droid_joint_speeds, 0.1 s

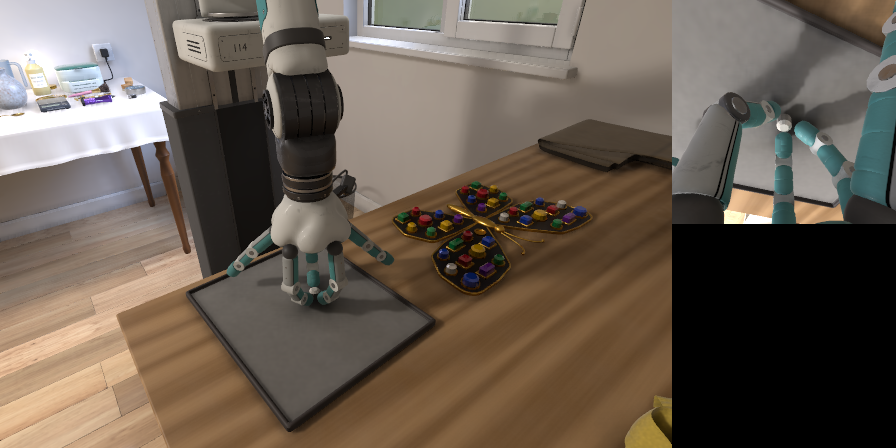R joints 18 52 100 0 27 12, 560 -160 22, 0 0 -100, 87 -50 0, 22, tips 0 -19 146, 111 -36 131, 11 15 146, -11 15 146, -113 -36 129. Torso joints 744. Camera 931 -385 385, -70 50 -52, 59 81 -2

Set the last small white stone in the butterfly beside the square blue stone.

[0.00, 0.01, 0.00, 0.00, 0.00, 0.00, 0.87, 0.000, 0.000, 0.000, 0.000, 0.000, 0.000, -0.010, -0.012, 0.000, 0.012, -0.012, -0.005, 0.000, 0.000, 0.000, -0.001]
